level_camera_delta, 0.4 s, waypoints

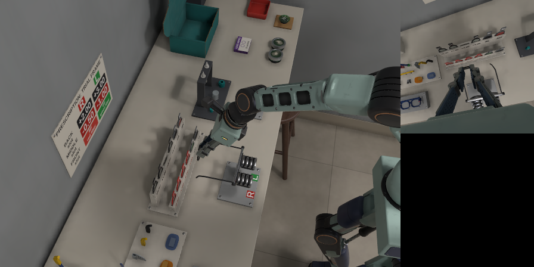R 14 1039 713, -42 90 11, 26 1 96, 17. Camera 1247, 0 80 59, 100 0 0

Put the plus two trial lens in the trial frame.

R611508466500500499495
